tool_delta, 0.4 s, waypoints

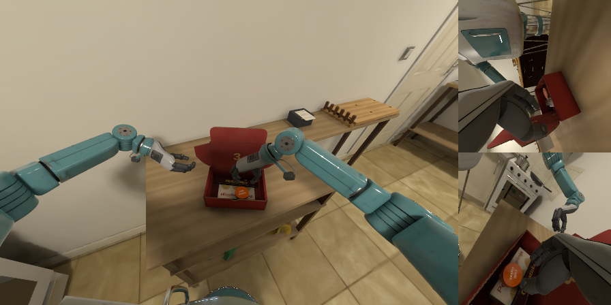R 59 460 334, -2 100 5, -99 -2 11, 39, tips 15 20 125, 21 75 126, 4 72 126. L -157 434 402, 66 57 49, -60 0 80, 33, tips 15 -23 124, 21 -71 125, 4 -71 125. Base. Camera 581, 0 69 72, 100 0 0

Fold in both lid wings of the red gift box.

R486466479489478479487t501510499i500490499m500496499 L500500500500500500499t500500500i500500500m500500501 B500500500
